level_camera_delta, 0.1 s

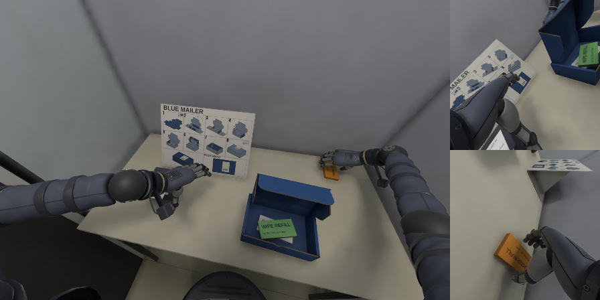R 510 613 469, 10 91 39, -97 0 26, 72, tips 15 4 124, 21 90 125, 4 90 125, -12 91 122, -28 94 108. L -110 494 271, 13 99 7, -66 14 -74, 96, tips 15 34 108, 21 -127 109, 4 -128 110, -13 -128 106, -30 -123 86. Base. Camera 647, 0 73 69, 100 0 0

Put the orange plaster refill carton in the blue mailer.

R500515503500501500492t500505500i500495500m500495500r500495500l500497501 L500500500t500500499i500500500m500500499r500499500l500500499
